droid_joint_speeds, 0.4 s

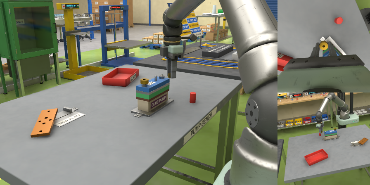R joints 53 44 14 73 -10 65 -90, 483 -442 107, 0 1 -100, -78 62 1, 28. Torso joints 499. Base. Camera 6 487 383, 54 -78 -32, -83 -56 -1

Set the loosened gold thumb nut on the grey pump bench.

[-0.15, 0.18, -0.44, -0.10, 0.32, -0.13, 1.57, 1.00, 0.000, 0.000, 0.000, 0.000]
